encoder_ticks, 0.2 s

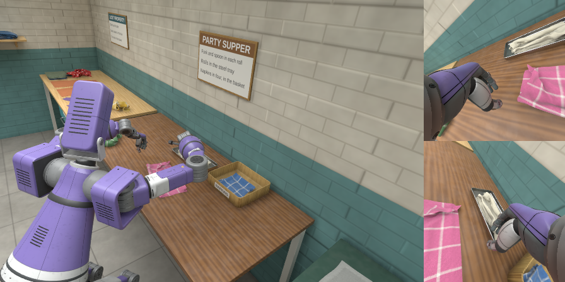R joints 125 38 -94 81 70 -56 38, 681 -155 117, 3 1 -100, 98 20 3, 25, tips 15 27 124, 21 67 125, 4 66 125, -12 67 122. L joints 116 39 -81 91 55 -71 54, 654 143 118, 4 0 -100, -100 2 -4, 26, tips 15 -26 124, 21 -68 125, 4 -67 125, -12 -68 122. Torso joints 341. Base. Camera -509 -718 937, 84 29 -46, 36 -93 7
3474,2484,979,2966,2842,1412,2483,25,15,27,124,21,67,125,4,66,125,-12,67,122,3372,2490,1132,3080,2669,1237,2663,26,15,-26,124,21,-68,125,4,-67,125,-12,-68,122,341,0,0,2048

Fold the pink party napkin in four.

3475,2485,979,2969,2841,1412,2486,25,16,26,124,21,67,126,4,67,125,-12,67,122,3372,2491,1132,3082,2669,1236,2664,27,15,-26,124,20,-67,126,4,-67,125,-12,-68,122,341,1,-22,2073
